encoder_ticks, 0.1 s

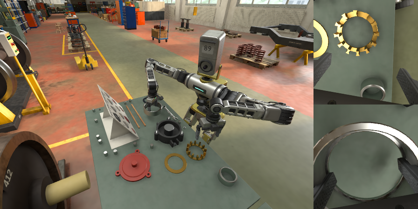R joints 119 54 -119 120 -77 78 -56, 376 -216 77, -1 1 -100, 90 44 0, 103. L joints 134 63 -118 119 -68 92 -68, 360 269 166, 0 0 -100, -88 47 0, 110. Torso joints 356. Base. Camera 931 532 774, -51 -64 -58, -78 62 0
3401,2663,696,3412,1168,2932,1411,103,3578,2769,700,3397,1275,3094,1279,110,356,0,0,2048

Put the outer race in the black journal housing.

3441,2604,727,3389,1234,2956,1437,110,3578,2772,699,3398,1273,3094,1278,110,356,0,0,2048
